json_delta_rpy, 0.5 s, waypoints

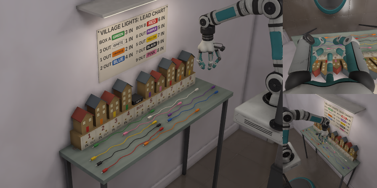R 497 -3 1206, -12 0 -99, 81 58 -10, 42, tips 0 -31 146, 27 -9 146, 16 23 147, -16 23 147, -27 -9 147. Base. Camera -749 1700 2229, 62 -60 -50, -69 -72 1

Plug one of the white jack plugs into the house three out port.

{"arm": {"position": {"x": 0.5, "y": -0.2, "z": -28.1}, "grip": 0.26, "thumb": {"thumb_x": 0.0, "thumb_y": 0.9, "thumb_z": -0.4}, "index": {"index_x": 0.1, "index_y": 0.1, "index_z": -0.1}, "middle": {"middle_x": -0.7, "middle_y": -0.6, "middle_z": -0.5}, "ring": {"ring_x": 0.7, "ring_y": -0.5, "ring_z": -0.5}, "little": {"little_x": 0.9, "little_y": 0.5, "little_z": -0.5}}}
